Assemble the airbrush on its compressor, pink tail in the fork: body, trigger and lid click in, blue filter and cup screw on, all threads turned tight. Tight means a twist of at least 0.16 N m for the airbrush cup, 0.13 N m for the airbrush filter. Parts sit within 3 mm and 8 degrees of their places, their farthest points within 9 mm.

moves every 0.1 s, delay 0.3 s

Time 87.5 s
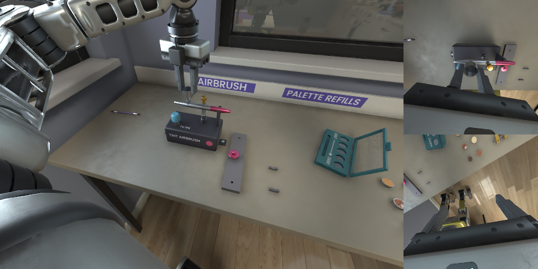C545 R598527256500600500586501448110e601481184 L490561354500600500577500436031e425522328 E531545

hold
hold
L500501499500501500510
L500501499500501500509
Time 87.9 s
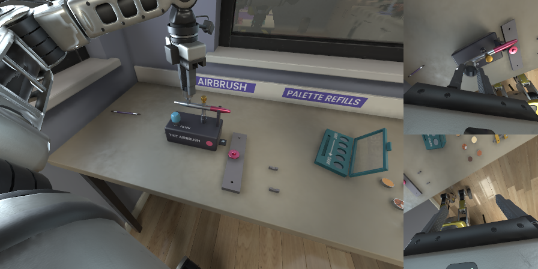C545 R598527256499600500586501448110e601481184 L490561354501600500556500417031e424521327 E531545

hold
hold
L500500500500487500500
L500500500500465500500
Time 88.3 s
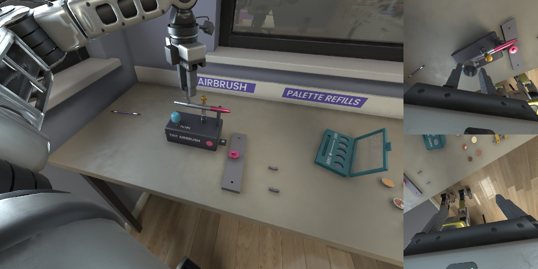C545 R598527256499600500586501448110e601481184 L490561354501600500555500416040e424521327 E531545

L500500500500451500500
L500500500500447500500e499497499
L500500500500446500500
L500499500500445500500
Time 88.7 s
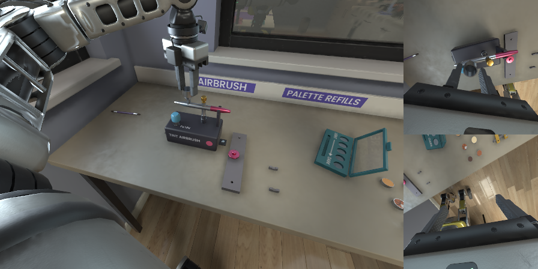C545 R598527256499600500586501448110e601481184 L490561354500600500585500448040e424521327 E531545

L500500500499445500500
L500500500499446500500e499497499
L500500500500446500500
L500500500500446500500
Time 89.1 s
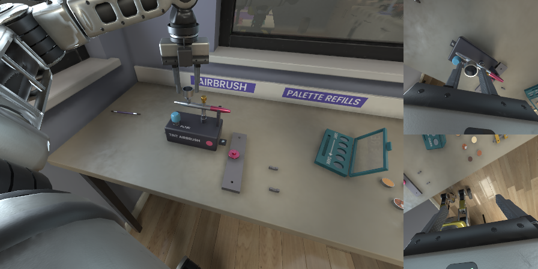C545 R598527256499600500586501448110e601481184 L490561354500600500596500528040e425521327 E531545

L500500500500446500500e499496499
L500500500500445500500
L500500500500445500500
L500500500500446500500
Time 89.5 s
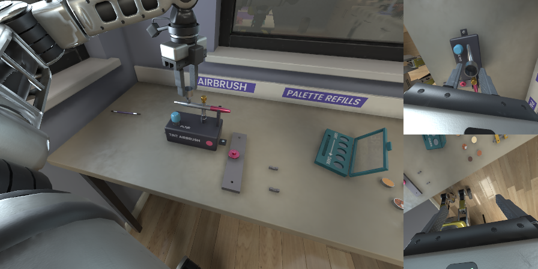C545 R598527256500600500586501448110e601481184 L490561354500600500546500589040e424519327 E531545

L500500500500446500500e500496499
L500500500500446500500
L500500500500446499500
L500500500500446499500
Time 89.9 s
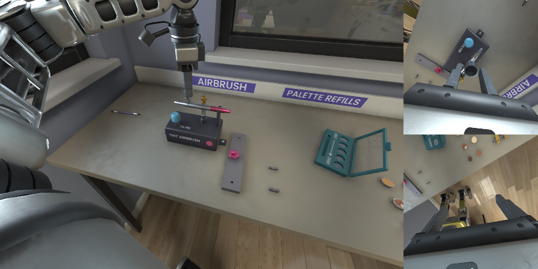C545 R598527256499600500585501448110e601481184 L490561354499600500466500594040e425518327 E531545

L500500500500445500500e500496499
L500500500499445500500
L500500500500446500500
L499500500500446500500e499497499
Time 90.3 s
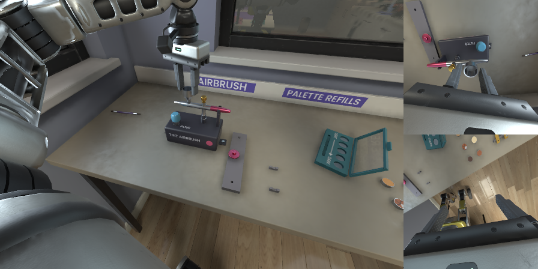C545 R598527256500600500586501448110e601481184 L490561354500600500408500539040e424517327 E531545

L500500500500446500500
L500500500500446499500
L500501500500445499500e499497499
L500500500500445500500
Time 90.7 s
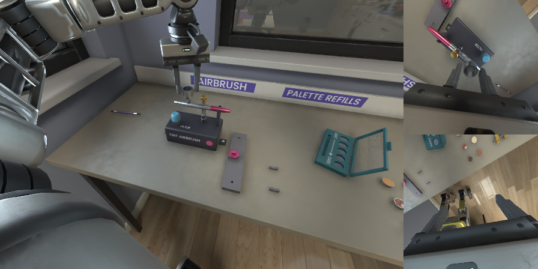C545 R598527256500600500586501448110e601481184 L490561354500600500409500459040e424516326 E531545

L501499500500446500500
L500500500500446500500e500496499
L500500500500458500500
L500500500500480500500
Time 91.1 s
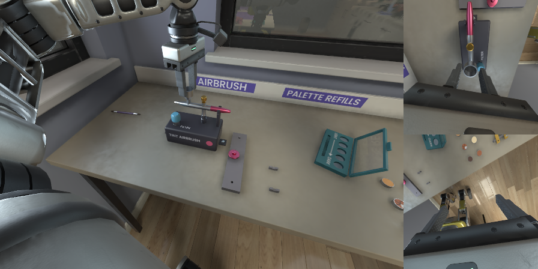C545 R598527256500600500585501448110e601481184 L490561354500600500468500405040e424515326 E531545

hold
hold
L500500500500500500486
hold
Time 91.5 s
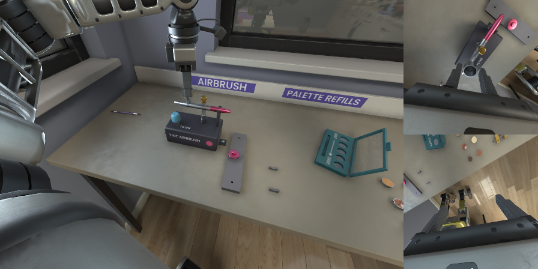C545 R598527256499600500586501448110e601481184 L490561354500600500506500400040e424514326 E531545

hold
hold
L500500499500513500494
L500500499500535500500
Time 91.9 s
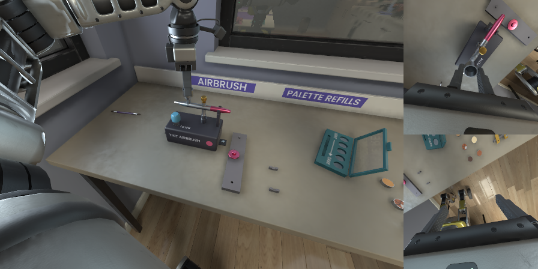C545 R598527256499600500586501448110e601481184 L490561354500600500506500400030e424514326 E531545

L500500499500550500500
L500500499500555500500e500501500
L500500499500556500500
L500500500500556500500
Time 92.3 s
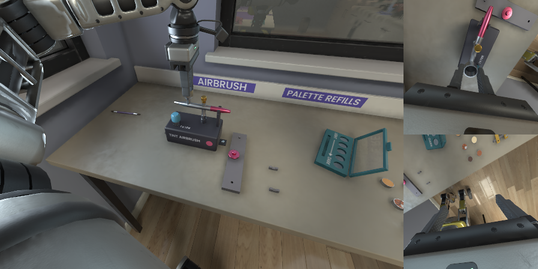C545 R598527256499600500586501448110e601481184 L490561354500600500463500407030e424516326 E531545

L500500500500555500500
L500500500500555500500e500500500
L500500500500556500500
L500500499500556500500
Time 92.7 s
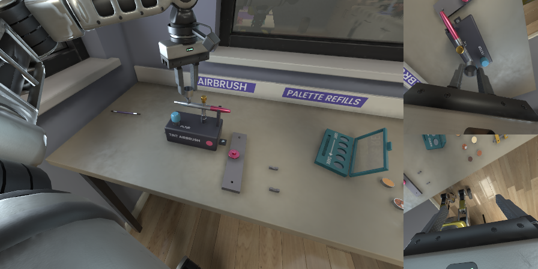C545 R598527256499600500586501448110e601481184 L490561354500600500406500466030e424517326 E531545

L500500500500555500500
L500500500500555500500
L500500500500555500500e500500500
L500500500500555500500
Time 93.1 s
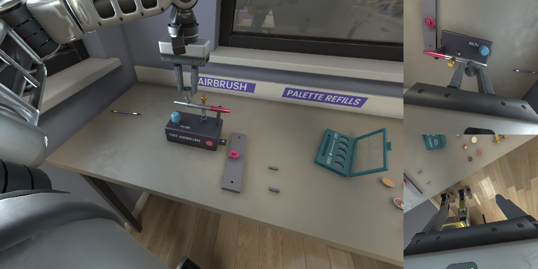C545 R598527256500600500586501448110e601481184 L490561354500600500412500547030e424518327 E531545

L500500499501556500500
L500500499501556500500
L500500500500555500500e500500500
L500500500500555500500
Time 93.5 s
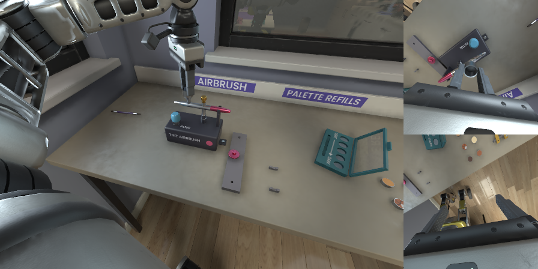C545 R598527256500600500586501448110e601481184 L490561354500600500476500597030e424519327 E531545

L500500499501556500500
L500500499501556500500
L500500499501555500500e500500500
L500500499501555500500
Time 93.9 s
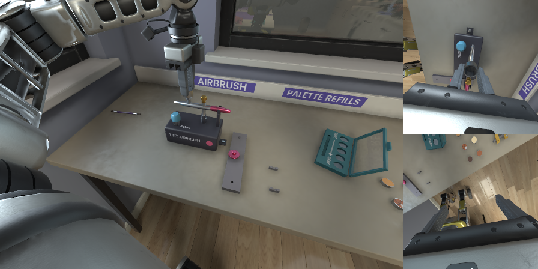C545 R598527256500600500586501448110e601481184 L490561354500600500556500583030e424520327 E531545

L500500499501556500500
L500500499500556500500
L500500499500555500500e500501500
L500500499500555500500
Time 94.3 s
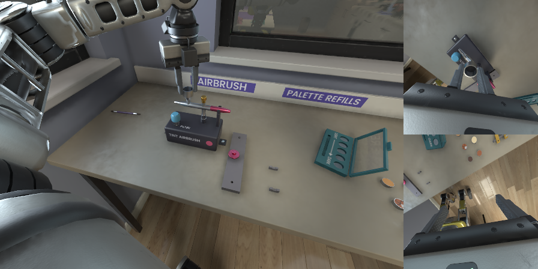C545 R598527256499600500586501448110e601481184 L490561354500600500599500514030e424520327 E531545

L500500499500556500500
L500500499500556500500e499502500
L500500499500543500500
L500500499500521500500
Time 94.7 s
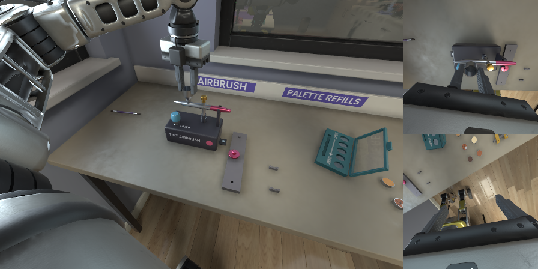C545 R598526256499600500586501448110e601481184 L490561354500600500577500436030e425521327 E531545

hold
hold
L500500499500499500510
L500500499500499500509
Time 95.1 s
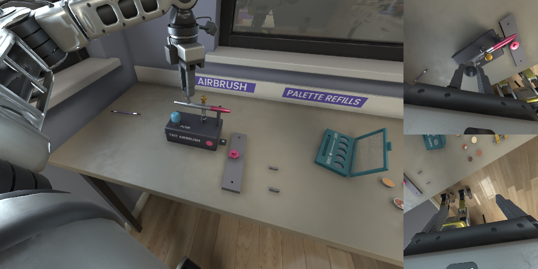C545 R598527256500600500586501448110e601481184 L490561354500600500546500411030e425522328 E531545

L500500500500496500500
L500500501500477500500
L500500500500456500500e499496499
L500500500500446500500
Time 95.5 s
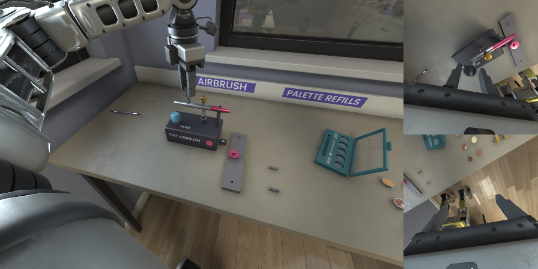C545 R598527256499600500586501448110e601481184 L490561354500600500552500415039e424522328 E531545

L500500500500445500500
L500500500500445500500
L500500500500445500500e499497499
L500500500500444499500
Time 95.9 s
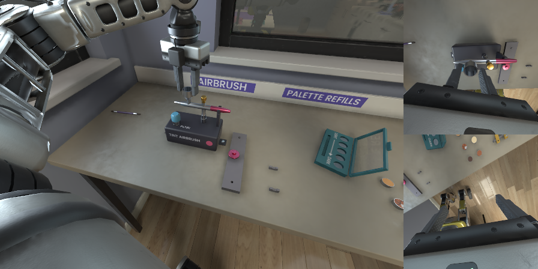C545 R598527256500600500586501448110e601481184 L490561354500600500595500468039e424521327 E531545

L500500500500444499500
L500501500500445500500e501497500
L500501500499445500500
L500500500500445500500
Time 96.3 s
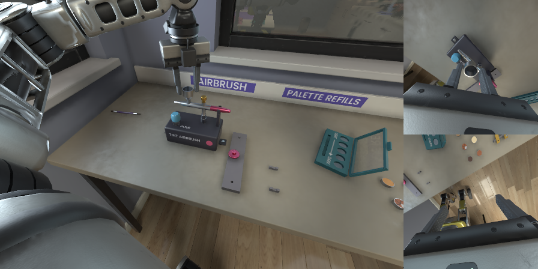C545 R598527256499600500586501448110e601481184 L490561354500600501587499549039e424520327 E531545

L500500500500445500500e499497499
L500500500500445500500
L500499500500444500500
L500500500500444500500
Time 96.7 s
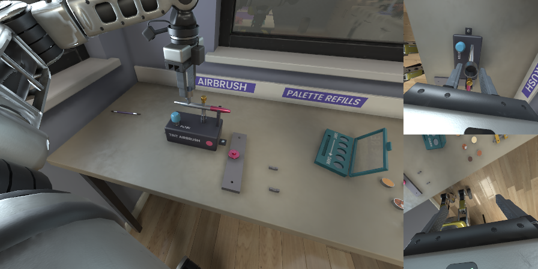C545 R598527256500600500586501448110e601481184 L490562354500600500523500597039e424519327 E531545

L500500500500445499500e499497499
L500500500500445499500
L500500500500445500500
L500501500499445500500e500496499
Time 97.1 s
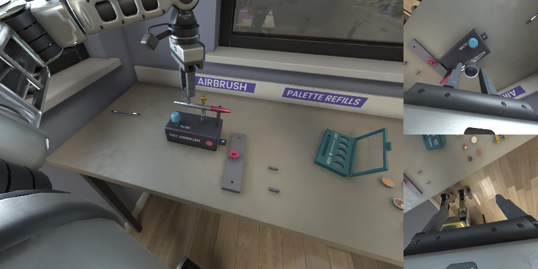C545 R598527256500600500586501448110e601481184 L490562354500600500443500582039e424518327 E531545

L500501500499444499500
L500499500500444499500
L500500500500445500500
L500500500500445500500e500496499
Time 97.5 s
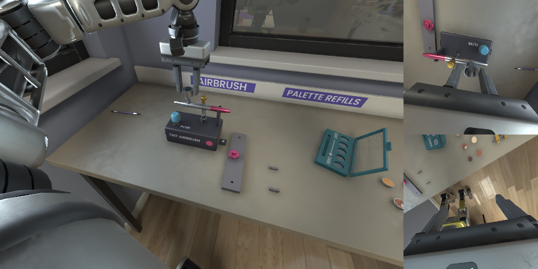C545 R598527256499600500585501448110e601481184 L490561354500600500401500512039e424517327 E531545

L500500500500445500500
L500500500500445500500
L500500500500445500500e500496499
L500500500500445500500
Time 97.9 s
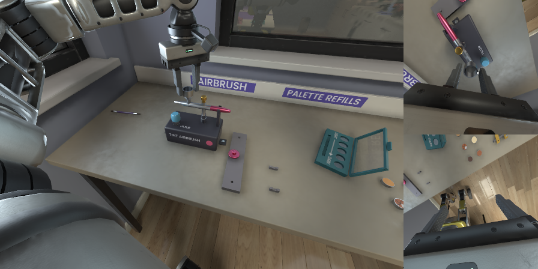C545 R598526256499600500586501448110e601481184 L490561354500600500424500434039e424516326 E531545

L500500500500448499500
L500500500500467499500
hold
hold
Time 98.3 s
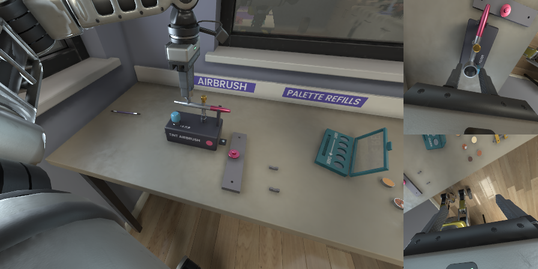C545 R598526256499600500586501448110e601481184 L490561354500600500496500400039e424515326 E531545

L500500500500500500487
hold
hold
hold
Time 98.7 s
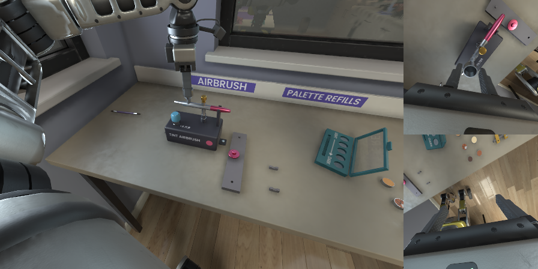C545 R598526256500600500586501448110e601481184 L490561354501600500506500400030e424515326 E531545

L500500499500504500494
L500501499500524500500
L500501499500544501500e500499500
L500501499500554501500
L500501499500556500500
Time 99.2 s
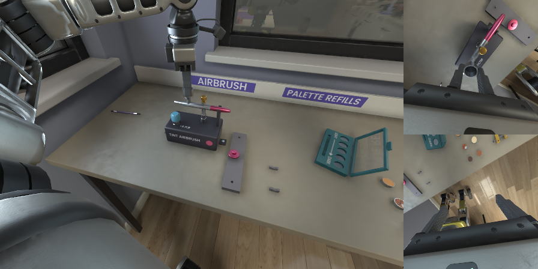C545 R598526256500600500586501448110e601481184 L490561354501600500499500400030e424515326 E531545

L500501500500556500500
L500501500500556500500e501502501
L500501499500556500500
L500501499501555500500
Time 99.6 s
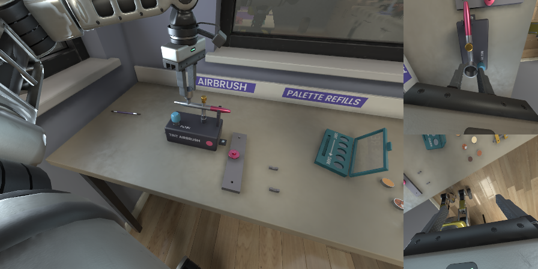C545 R598527256500600500585501448110e601481184 L490562354500600500428500430030e424516326 E531545

L500501500501555500500e500501500
L500501500500556500500
L500501500500556500500
L500501500500555500500
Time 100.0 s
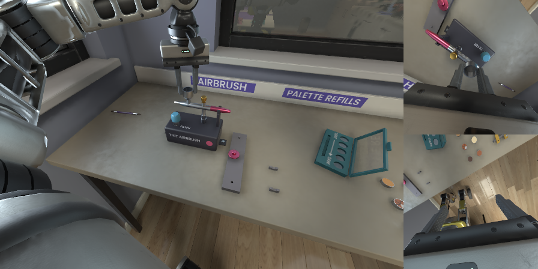C545 R598527256499600500586501448110e601481184 L490562354500600500400500506030e424517326 E531545

L500501499500555500500e499502500
L500501499500555500500
L500501500500556500500
L500501500500556500500e500500500
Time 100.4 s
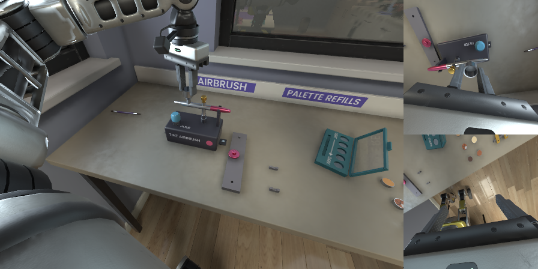C545 R598527256499600500586501448110e601481184 L490561354500600500447500585030e424518327 E531545

L500501500501555500500
L500501499501555500500
L500501499500556500500
L500501499500556500500
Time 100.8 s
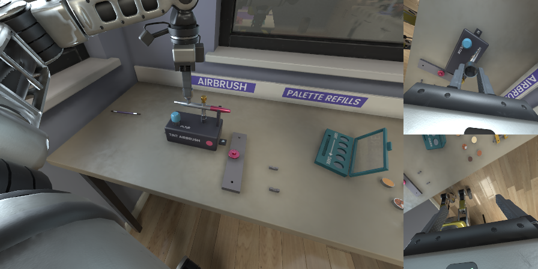C545 R598527256500600500586501448110e601481184 L490562354500600500517500599030e424519327 E531545

L500501499501555500500e500500500
L500501499500555500500
L500501499500556500500
L500501499500556500500
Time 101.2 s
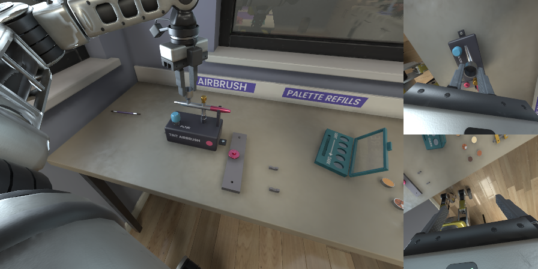C545 R598527256500600500586501448110e601481184 L490562354500600500585500553030e424520327 E531545

L500501499500555500500e500500500
L500501499500555500500
L500501499500556500500
L500501499500552500500
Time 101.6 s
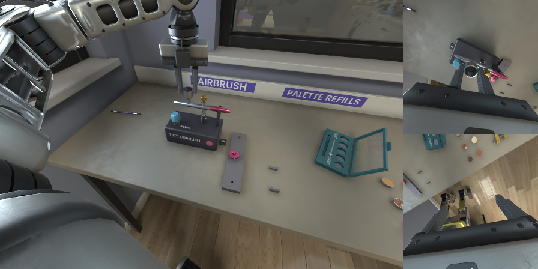C545 R598527256499600500586501448110e601481184 L490562354500600500596500473030e424521327 E531545

L500501499500532500500
L500501499500512500500
hold
hold
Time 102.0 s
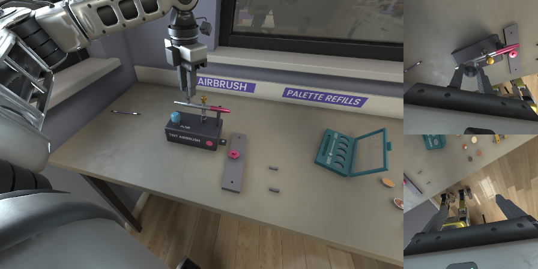C545 R598527256499600500586501448110e601481184 L490562354500600500551500414030e425522328 E531545

L500501499500501500510
L500501499500501500509
hold
hold
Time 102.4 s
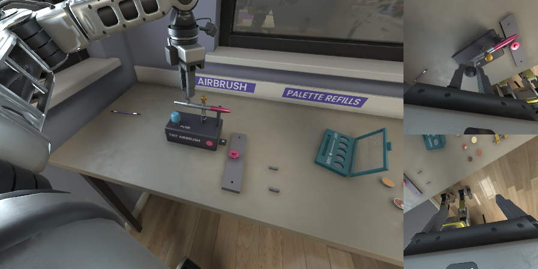C545 R598527256499600500586501448110e601481184 L490562354500600500547500412030e425522328 E531545

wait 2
L500499501500480500500e499496499
L500499501500463500485
L501499501500473500500
L500500500500490500500
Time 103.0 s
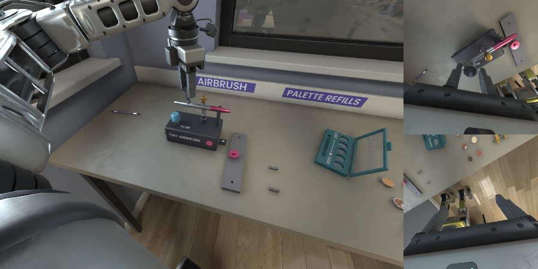C545 R598527256500600500586501448110e601481184 L490562354500600500550500413039e424522328 E531545

hold
L500500500500501500492
L500500500500510500500
L500500500500519500500
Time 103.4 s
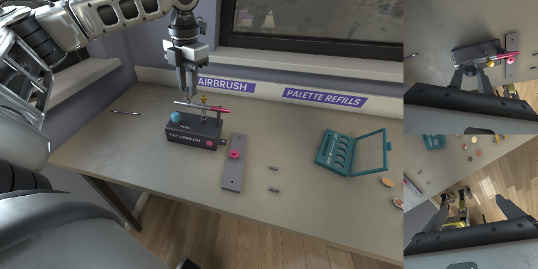C545 R598527256500600500586501448110e601481184 L490562354500600500575500433030e425521327 E531545

L500500500500524500500
L500500500500523500500
L500500500500516500500
hold
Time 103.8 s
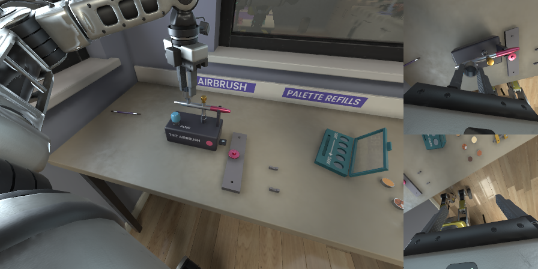C545 R598527256500600500586501448110e601481184 L490562354500600500562500422031e425522328 E531545

hold
L500500500500502500510
L500500500500502500509
hold
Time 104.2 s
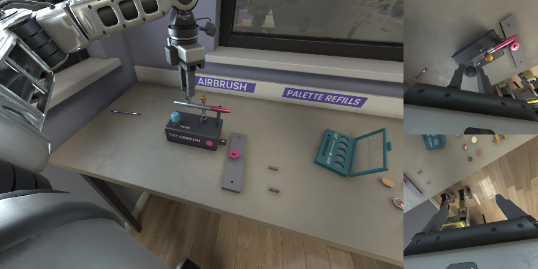C545 R598527256499600500586501448110e601481184 L490562354500600500548500412030e425522328 E531545

hold
hold
L500498500
L500494500
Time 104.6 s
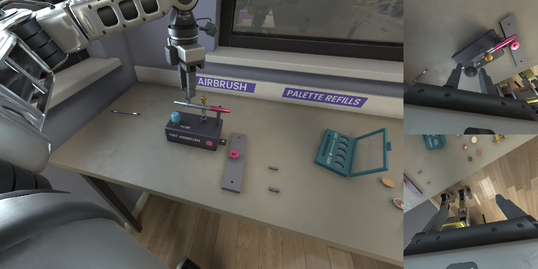C545 R598527256499600500586501448110e601481184 L490562354500600500547500412039e425522328 E531545

L501487499
L503482498e504490500
L508481494500501500500
L515483487500502500491
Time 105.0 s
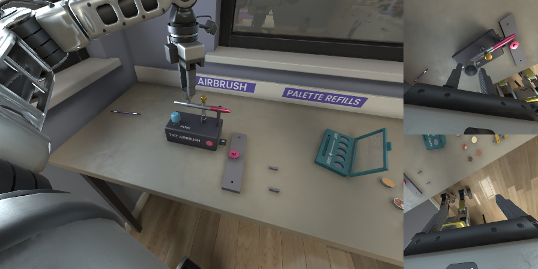C545 R598527256500600500586501448110e601481184 L490559354500600500546500411039e425521328 E531545

L526489478500503500500
L534495471500503500500
L539500468500504500500e528491506
L541503466499504500500
